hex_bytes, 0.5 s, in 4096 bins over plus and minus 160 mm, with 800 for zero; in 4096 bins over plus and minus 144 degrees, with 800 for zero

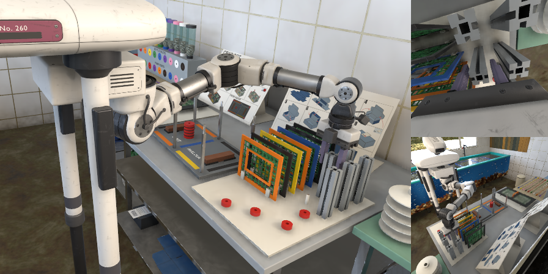R 405 477 935, 0 100 0, 56 0 -83, 47. Base. Camera 1405, 3 41 91, 100 -6 0

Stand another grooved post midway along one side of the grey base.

7FC80083B800800800F03800800800
